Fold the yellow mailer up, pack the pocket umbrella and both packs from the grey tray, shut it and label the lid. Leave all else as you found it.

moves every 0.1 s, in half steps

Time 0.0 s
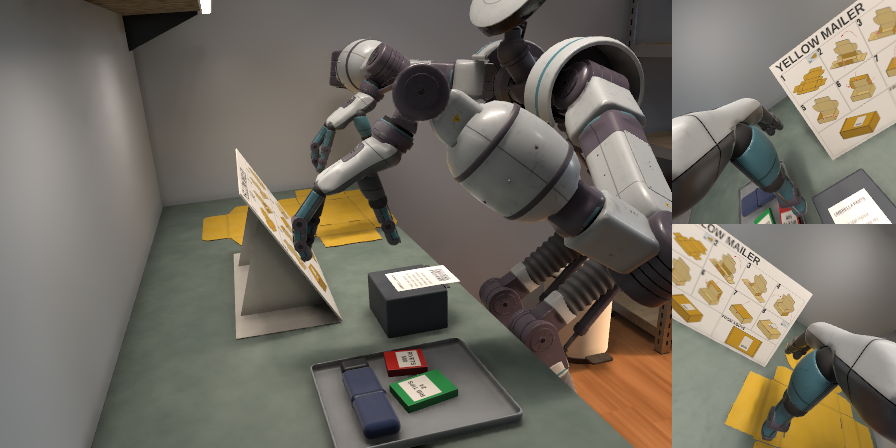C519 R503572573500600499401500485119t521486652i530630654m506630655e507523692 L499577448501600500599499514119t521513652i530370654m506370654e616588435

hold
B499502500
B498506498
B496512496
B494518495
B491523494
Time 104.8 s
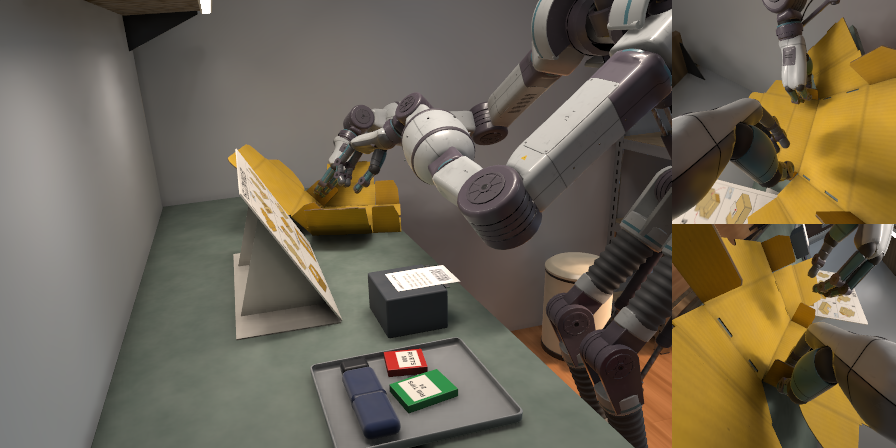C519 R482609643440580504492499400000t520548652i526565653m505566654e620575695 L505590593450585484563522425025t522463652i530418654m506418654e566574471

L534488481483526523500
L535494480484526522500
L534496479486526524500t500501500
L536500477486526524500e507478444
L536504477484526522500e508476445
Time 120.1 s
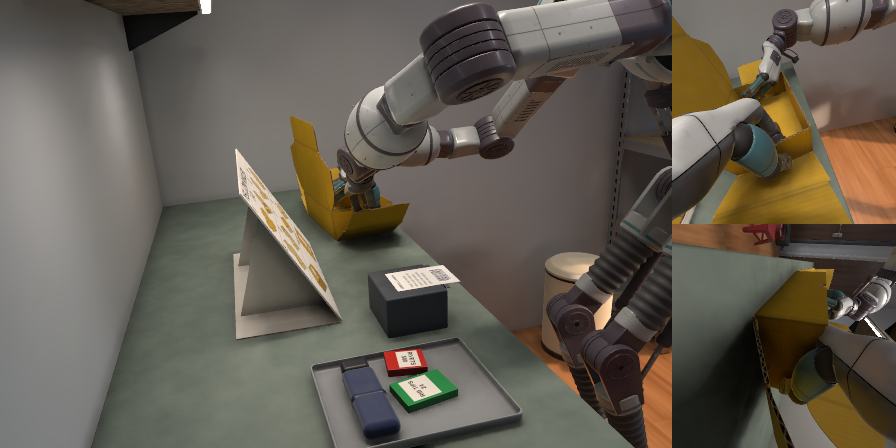C519 R479612628417548472532499405000t517548652i535565654m505565652e622585686 L515614577524597511540500408000t522452652i529435654m506435654e546509453

R504522499497500512500
R504522499497498512500 Lt504469487i500522489m500509496
hold
R504524499496498511500
Li500523488m501508496
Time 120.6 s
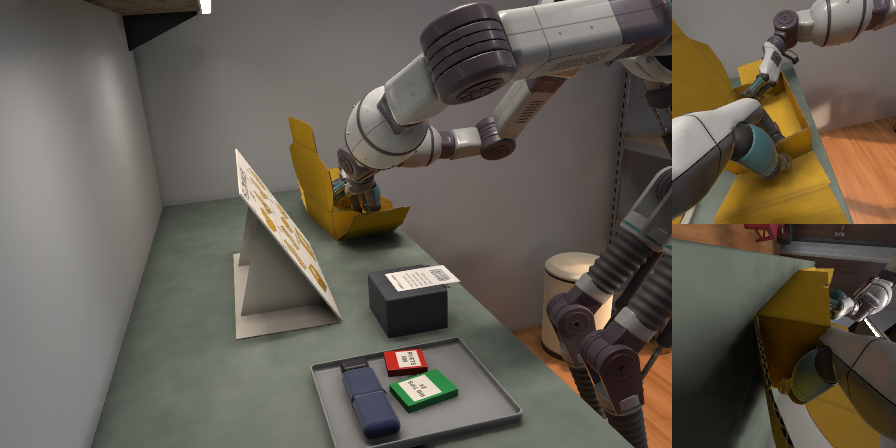C519 R479612628416547473531500405000t518548652i535565654m505565653e623586685 L515614576524597511540500408000t521451652i528434654m505435654e546509453

hold
Le504516495
Lt503470486i497521490e509536485
Le516558478
L500508500e520568474
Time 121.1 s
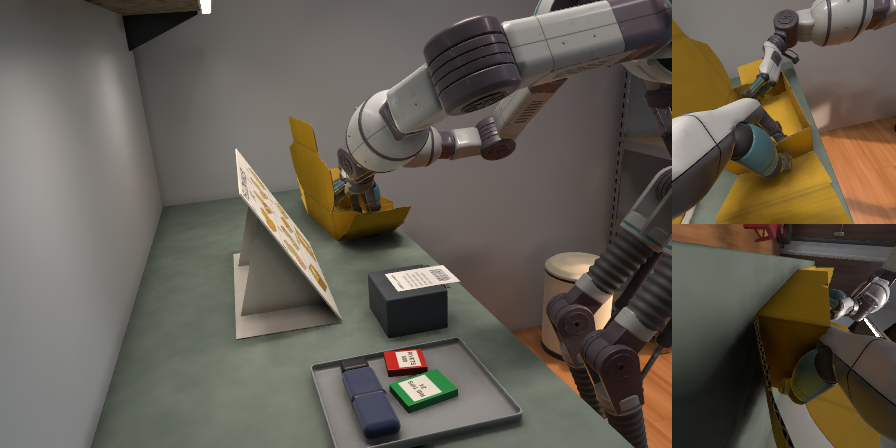C519 R479612628416547473531500405000t518548652i535565654m505565653e623586686 L515614576524597510540500408000t523451652i531434654m505435654e548515450

L500508500500500500500e524574476
L498508501e525574480
Le527576482
L497508500e527576486
Le530576489
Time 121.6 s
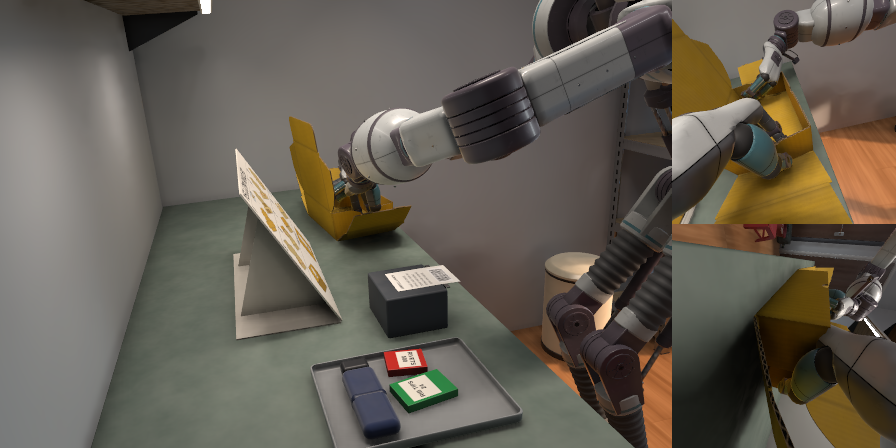C519 R479612628416547473531500405000t518548652i535565654m505565653e623586686 L515614577524596511540501408000t523451652i531434654m505435654e554532445

Le531576494
Le530576497
L498508497e531576501
Le534576504
Le536576510
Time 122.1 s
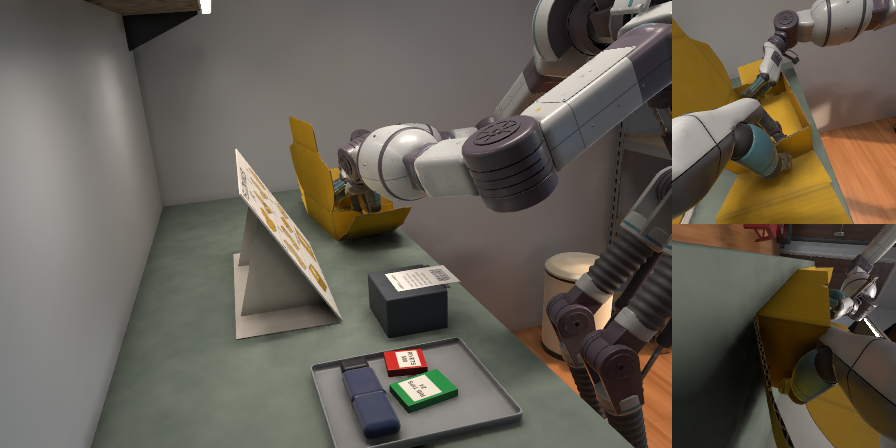C519 R479612628416547473531500405000t518548652i535565654m505566653e623586686 L516614577524596511540501408000t523451652i531434654m505435654e561551445

L496508498498500501500e535574513
Le536572517
Le537572522
Lt502471487i497522490m501509496e538572526
Le538570529
